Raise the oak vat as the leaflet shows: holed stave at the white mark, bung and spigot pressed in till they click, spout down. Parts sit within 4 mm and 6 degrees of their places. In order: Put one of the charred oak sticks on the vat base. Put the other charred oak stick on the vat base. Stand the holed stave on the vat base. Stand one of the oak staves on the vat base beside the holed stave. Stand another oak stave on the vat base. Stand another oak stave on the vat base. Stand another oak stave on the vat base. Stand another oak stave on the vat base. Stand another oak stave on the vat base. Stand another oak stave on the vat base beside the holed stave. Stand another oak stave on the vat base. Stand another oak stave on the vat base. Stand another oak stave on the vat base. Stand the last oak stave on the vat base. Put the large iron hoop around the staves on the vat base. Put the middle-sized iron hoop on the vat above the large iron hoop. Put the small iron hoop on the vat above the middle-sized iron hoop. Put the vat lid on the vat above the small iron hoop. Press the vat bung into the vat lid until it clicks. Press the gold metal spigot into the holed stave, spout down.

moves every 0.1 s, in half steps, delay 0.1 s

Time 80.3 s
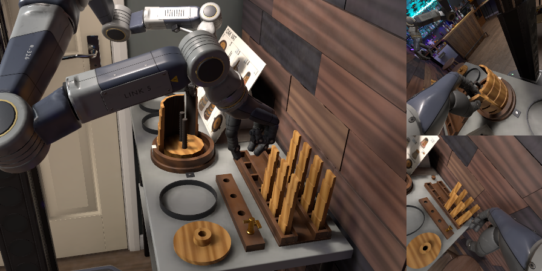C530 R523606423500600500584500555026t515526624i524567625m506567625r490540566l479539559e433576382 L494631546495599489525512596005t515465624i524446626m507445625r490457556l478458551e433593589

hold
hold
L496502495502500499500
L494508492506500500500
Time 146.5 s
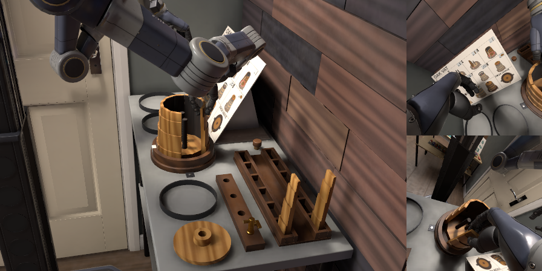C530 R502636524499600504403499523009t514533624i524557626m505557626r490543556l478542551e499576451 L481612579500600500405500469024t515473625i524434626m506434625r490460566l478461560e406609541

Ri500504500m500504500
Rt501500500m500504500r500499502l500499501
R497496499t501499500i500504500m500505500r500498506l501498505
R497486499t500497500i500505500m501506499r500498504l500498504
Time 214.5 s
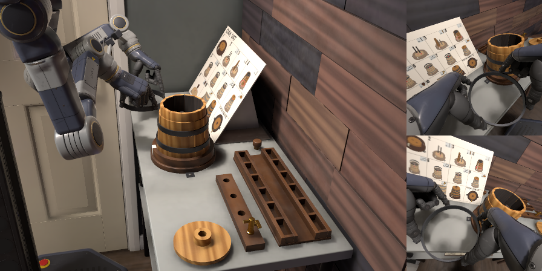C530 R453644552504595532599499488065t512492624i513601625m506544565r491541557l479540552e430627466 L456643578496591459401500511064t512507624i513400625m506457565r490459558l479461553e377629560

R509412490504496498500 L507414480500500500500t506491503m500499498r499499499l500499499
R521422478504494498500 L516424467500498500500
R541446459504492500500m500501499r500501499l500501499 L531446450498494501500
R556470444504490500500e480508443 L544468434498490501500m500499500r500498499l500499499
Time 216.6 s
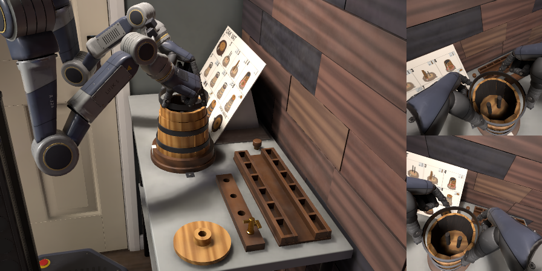C530 R490626515496592538599500511066t512492624i513600625m506545563r490543556l478542551e420627451 L487625542504592461401500489065t512507624i513400625m506455563r490457556l478459551e401628578

R485512506505500487500 L486510493503502486500
R487508510503500488500 L487510495502500488500
R491508510e458502555 L491510495
R499512507e485500517 L500512494
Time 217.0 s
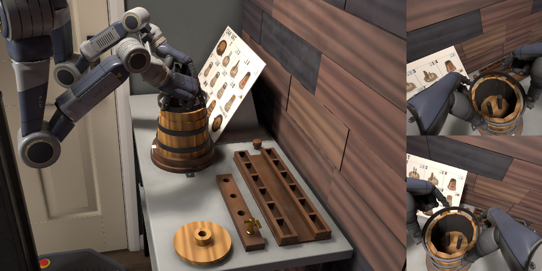C530 R489628515502592540599493511066t512492624i513601625m506545563r490543556l478542551e405630466 L486627542510592463401507489065t512507624i513400625m506455563r490457556l478459551e394629576

R505512507e495500504 L508512492498502501500
R502512506501500502500 L505512491499502503500
R499512507502500504500 L499512492497502503500
R495516509500500506500 L495516493497502508500
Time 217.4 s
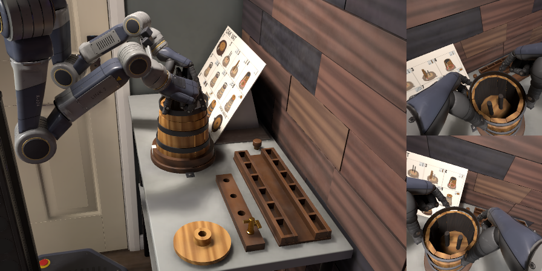C530 R490631515502592540599493511066t512492624i513601625m506545563r490543556l478542551e403630468 L487630542510592463401506489065t512507624i513400625m506455563r490457556l478459551e393629575

R494520507498500510500 L495522493496500510500
R494520507499500509500 L497522493497500508500
R496516506t508509502i501492502 L499518492
R494508507 L497508493
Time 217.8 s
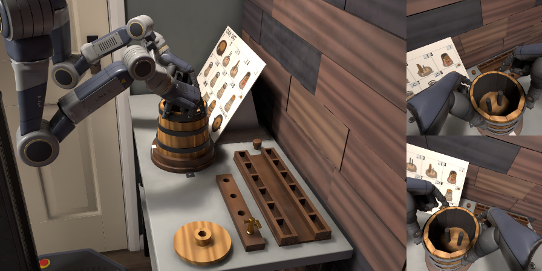C530 R490635515496592538599500510065t512492624i513600625m506545563r490543556l478542551e405630465 L487635542505592461401500489065t512507624i513400625m506455563r490457556l478459551e393629575

hold
hold
hold
Rt504504501i501496501 Lt502495501i501505501
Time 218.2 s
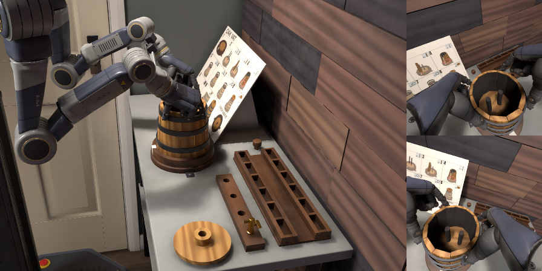C530 R490636515496592539599499510065t513493624i513601625m506545563r490543556l478542551e404630467 L487636542505592461401500489065t513507624i513400625m506455563r490457556l478459551e393629575

Rt500501500i500501500 Lt500499500i500499500
Rt500499500i500502500 Lt500501500
Rt501499500
R497500503
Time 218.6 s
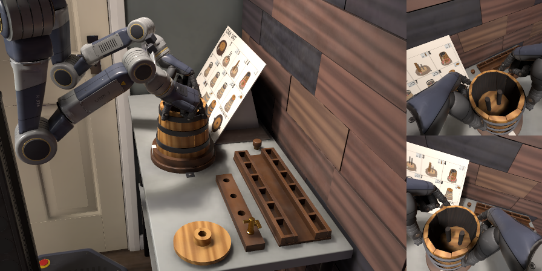C530 R490636516496592539599500510069t511490623i512603624m506545563r490543556l478542551e404630467 L487636541504592461401500489068t511508624i512396624m506455563r490457556l478459551e393629575

R497500503500498500500
R496500500i501500500 L496500500
R496498491t502502501 L495498509t502498501i501503501
R496490486t502502501 L492498521501502497500t504495502i503504502m500502511r500503510l501502509
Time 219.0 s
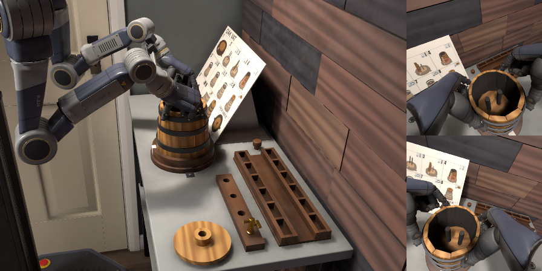C530 R490636515496592539599500511069t512490623i512602624m506545563r490543556l478542551e404630467 L487636542504592461401500489068t511509624i513397624m506455563r490457556l478459551e393629575

R498478486 L483496536505504491500t503490502i502508502m500502508r500503507l501502507
R499464483m500499502r500499501l500499501 L471494549507508486500t502491502i501508502m500500502r500500502l500500502
R500448478i501503499m500499505r500500503 L461494562508512479500t500501499i500499499m500499504r500500503l500500503
R503452466497498499500t501508500i502494500m500499511r500497510l501497509 L460500560511514476500t500497498i500502498m500500504
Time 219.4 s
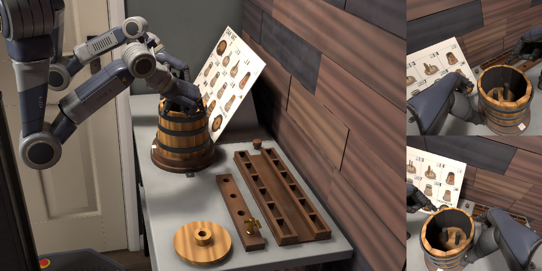C530 R490630512496592539599500511066t514491624i513600625m506545564r490542557l478541551e408630462 L482635551510593464401508494052t515499626i515409628m506456569r490459562l478460556e386630572

R507472445492494497500t501512500i501490500r500498509l501498508e534490451 L465506545512514473500t500495499
R510490426490492498500t501511500i501491500m500500506e510492467 L472512531514514472500t500491499i500504498
R513498412488490497500t500511500i500490500 L481518521514514472500t500491500i500507499
R516502404486490497500t500503500i500497500 L486522513514516470500t500497500i500502500l500500499
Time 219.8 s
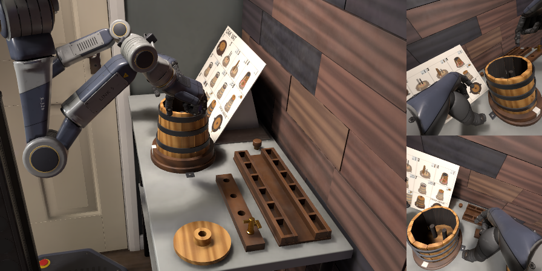C530 R492625498496594533599499516048t515504624i515590626m506544574r490540566l479539559e416628450 L476637560526592471404529506045t515493624i515411625m506457574r490460566l479461560e371628561

R517504402486490497500t501507500i501493500m500500497r500500497l500500498 L486524508514516470500t500493500i500508500m500500497r500500498l500500498e463482459
R515506402485488495500t500503500i500498500m500499500r499500500l500500501 L487524505514514472500t500501500i500502500m500500501r500500501l501500500
R516506404485488495500t500504500i500497500m500499500r499500500l501500500 L487524505514514472500t500496500i500506500m500500499r500500499l501500500
R514504405486490497500t499500500i500500499m500500502r500500501l500500501e503484455 L488524507512514473500t500501500i500499500m500500502r500500501l500500501
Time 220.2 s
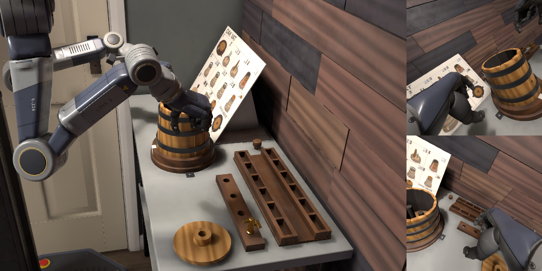C530 R496626476497597522597498524038t515510625i515583626m506543573r490540565l479539559e415626445 L474642562542587476414547521037t515489625i515418625m506457573r490460565l479461559e363624553

R514504405486490497500t500502500i500496500m500501500e501482452 L490520507510512476500i500499500
R516504404485490495500t500499500i500501500e499482457 L493512505508508483500t500501500m500500501
R515504402485490495500e500480459
R514506405485490495500m500500501e499480461 L498500501
